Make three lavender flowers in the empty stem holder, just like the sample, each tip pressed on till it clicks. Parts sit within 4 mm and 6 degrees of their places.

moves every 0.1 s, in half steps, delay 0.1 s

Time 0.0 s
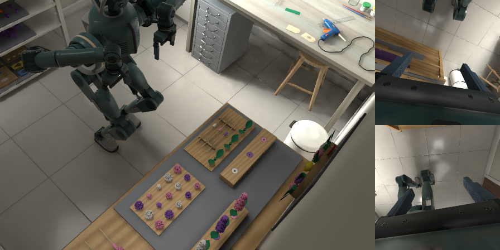C554 R444779492500600500445500416110e371736488 L494770548499600500555500584110e518728617

hold
R500496500 L500496500
R500486500e500486500 L500486500e500486500
R500472500e500470500 L500472500e500470500
R500460500e500460500 L500460500e500460500
R500450500e501456502 L500450500e498458500
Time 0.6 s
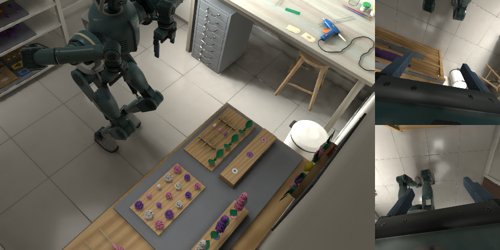C554 R444773492500600500445500416110e371731489 L494764548499600500555500584110e517722617

R500450500e501456502 L500450500e498458500
R500458500e500460500 L500458500e500458500
R500462500e500460500 L500462500e500460500
R500462500e500460500 L500462500e500460500
R500460500e500460500 L500460500e500460500
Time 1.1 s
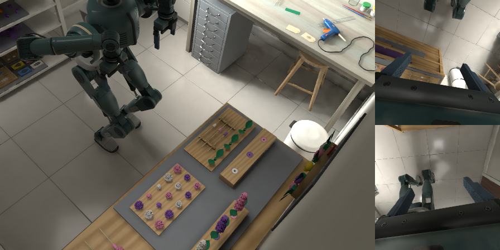C554 R444760492500600500445500416110e371719489 L494752548499600500555500584110e517711617

R500462500e500460500 L500462500e500460500
R500462500e500460500 L500460500e500460500
R500460500e500460500 L500460500e500460500
R500458500e500460500 L500460500e500460500
R500462500e500462498 L500462500e500462500
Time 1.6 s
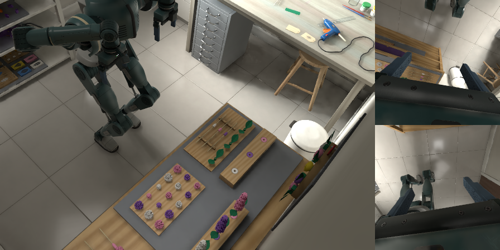C554 R444749492500600500445500416110e371708489 L494741548499600500555500584110e517700617

R500470500e499464498 L500468500e502462500
R500482500e499474496 L500482500e504472501
R500494500
hold
hold
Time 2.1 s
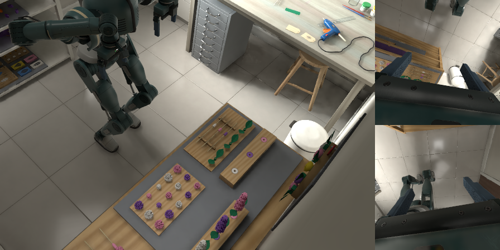C554 R444745492500600500445500416110e371703488 L494736548499600500555500584110e518694617

hold
hold
B501499499
B505496496
B510492492
B516487487
